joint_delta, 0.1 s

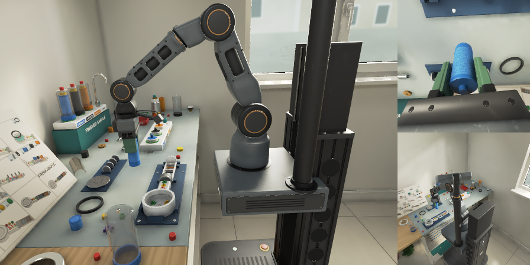R joints -5 15 113 1 52 -1, 463 37 117, 0 1 -100, -9 100 1, 37. Torso joints 444. Base. Camera 243 775 427, -1 -94 -35, -100 2 -4

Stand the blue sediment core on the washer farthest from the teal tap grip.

R574479502500519501489 B500500500
